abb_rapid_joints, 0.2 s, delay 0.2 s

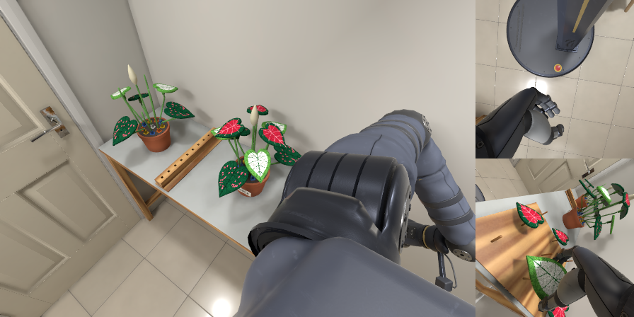R joints -25 72 -116 81 -69 -90 153, -125 -563 934, 0 -39 -92, 99 13 -5, 80, tips 15 -3 125, 23 93 126, 6 93 125, -10 42 58, -22 42 52. L joints -6 9 -97 11 38 -13 16, -96 308 594, -61 52 -59, -40 44 80, 21, tips 15 -29 124, 21 -64 125, 4 -65 125, -12 -65 122, -28 -67 109. Torso joints 927. Base. Head -56 49. Camera 93 -65 1636, 37 -55 -75, -83 -56 0
T_ROB_R: MoveAbsJ [-24.7,72.2,-116.3,81.2,-68.6,-90.5,152.5], vmax, fine, tool0;
T_ROB_R: g_MoveTo 80.5;
T_ROB_R: Set_thumb [15.2,-2.6,125.4];
T_ROB_R: Set_index [23.5,92.7,125.8];
T_ROB_R: Set_middle [6.2,93.1,125.3];
T_ROB_R: Set_ring [-9.7,41.9,57.7];
T_ROB_R: Set_little [-21.6,41.6,51.9];
T_ROB_L: MoveAbsJ [-6.4,9.0,-96.9,11.5,37.9,-13.0,16.2], vmax, fine, tool0;
T_ROB_L: g_MoveTo 20.8;
T_ROB_L: Set_thumb [14.9,-28.6,124.4];
T_ROB_L: Set_index [20.9,-64.4,125.4];
T_ROB_L: Set_middle [4.1,-64.5,125.0];
T_ROB_L: Set_ring [-12.4,-65.1,121.7];
T_ROB_L: Set_little [-27.7,-67.3,109.3];
Set_torso [926.9];
Set_base [0.0,0.0,0.0];
Set_head [-56.0,48.6];

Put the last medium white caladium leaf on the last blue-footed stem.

T_ROB_R: MoveAbsJ [-20.7,77.5,-113.6,99.8,-70.6,-91.1,137.1], vmax, fine, tool0;
T_ROB_R: g_MoveTo 65.5;
T_ROB_R: Set_thumb [15.1,0.9,126.2];
T_ROB_R: Set_index [23.8,90.9,125.5];
T_ROB_R: Set_middle [6.2,89.4,125.2];
T_ROB_R: Set_ring [-9.9,41.3,58.2];
T_ROB_R: Set_little [-21.3,41.7,51.8];
T_ROB_L: MoveAbsJ [-6.4,9.1,-97.0,11.7,37.6,-13.1,16.6], vmax, fine, tool0;
T_ROB_L: g_MoveTo 20.9;
T_ROB_L: Set_thumb [14.8,-28.7,124.9];
T_ROB_L: Set_index [20.9,-64.5,125.4];
T_ROB_L: Set_middle [4.1,-64.8,125.7];
T_ROB_L: Set_little [-27.6,-67.4,109.2];
Set_base [0.1,0.0,0.0];
